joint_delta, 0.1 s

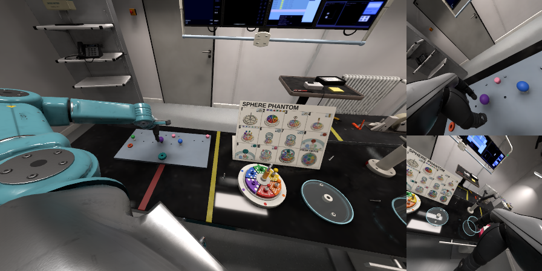R joints 25 115 10 124 108 -73 37, 340 -356 427, 0 0 -100, 100 0 0, 96, tips 15 -12 123, 21 106 124, 4 106 125. L joints 73 97 -95 114 42 -62 91, 346 566 101, -1 -1 -100, -57 -82 2, 23, tips 15 -21 125, 15 -73 126, 7 -44 74. Torso joints 458. Base. Head 39 42. Camera 92 53 572, 58 47 -67, 63 -77 0

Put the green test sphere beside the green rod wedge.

R499501502499502499499500 L538549452437525569435499t500501500i500500500m500500500 T499 B500500500
